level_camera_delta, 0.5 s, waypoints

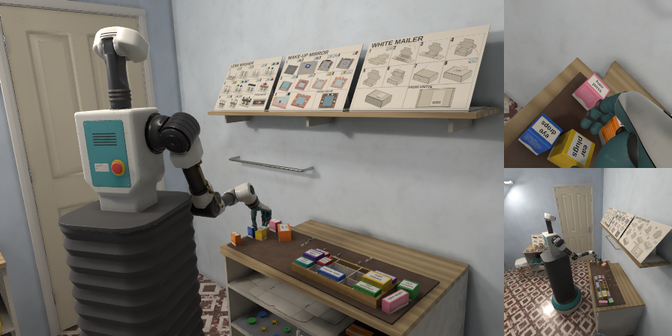R 4 625 1600, 0 100 0, 66 0 75, 48, tips 15 16 124, 23 78 126, 7 79 125, -10 40 66, -21 39 60. Base. Camera 699, -1 21 98, 100 6 0

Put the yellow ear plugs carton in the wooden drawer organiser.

R500515500500500500486t500507500i500491499m500493500r500500499l500500500 B500500500
